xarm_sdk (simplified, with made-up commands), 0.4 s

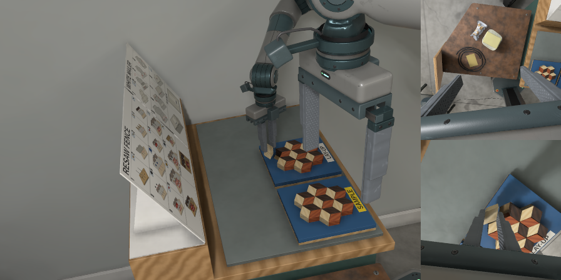R 421 -465 101, 1 0 -100, -98 -20 -1, 26. L 646 197 550, 0 0 -100, 0 -100 0, 128. Base. Camera 965 610 955, -26 -79 -56, -91 39 -13
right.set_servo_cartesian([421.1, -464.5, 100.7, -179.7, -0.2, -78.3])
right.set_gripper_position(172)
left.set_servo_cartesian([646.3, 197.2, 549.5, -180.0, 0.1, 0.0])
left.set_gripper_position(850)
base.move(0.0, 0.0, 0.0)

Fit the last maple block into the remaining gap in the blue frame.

right.set_servo_cartesian([388.4, -475.8, 96.5, -180.1, 0.2, -75.0])
right.set_gripper_position(93)
